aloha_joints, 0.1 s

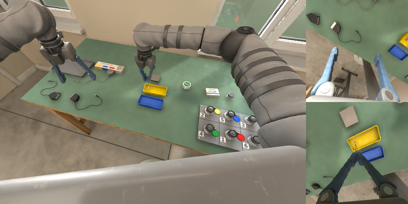R joints 88 15 -97 78 120 -100 130, 577 -23 128, 0 -1 -100, -58 -81 0, 0. L joints 82 53 -74 102 132 -126 93, 524 296 225, 0 0 -100, 2 -100 0, 124. Camera 90 -7 633, 54 -6 -84, -11 -99 0
[1.437, 0.933, -1.285, 1.784, 2.304, -2.197, 1.631, 1.00, 1.539, 0.254, -1.691, 1.360, 2.098, -1.737, 2.263, 0.00]

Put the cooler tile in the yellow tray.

[1.438, 0.933, -1.285, 1.785, 2.305, -2.197, 1.631, 1.00, 1.505, 0.336, -1.704, 1.475, 2.035, -1.689, 2.271, 0.00]
